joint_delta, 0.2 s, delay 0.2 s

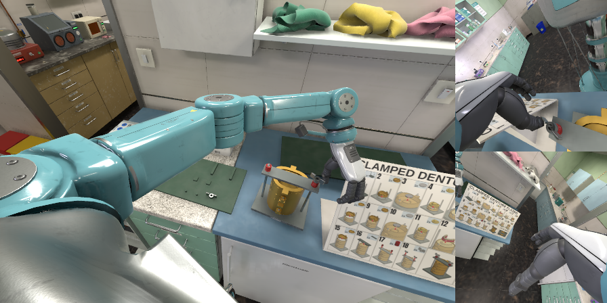R joints 68 108 -15 111 111 -99 15, 252 -468 548, 0 0 -100, 100 1 0, 96, tips 15 -12 123, 21 106 124, 4 106 125. L joints 78 11 -78 51 110 -81 -81, 502 34 202, 0 0 -100, 43 90 0, 47, tips 11 -14 125, 24 -77 125, 6 -76 125. Torso joints 488. Base. Head 40 44. Camera 86 53 639, 55 46 -70, 64 -77 0

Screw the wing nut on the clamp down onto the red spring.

R495499509498500497501500t500500500 L500566472617520534544493t504493499i500500500m500500500 T498
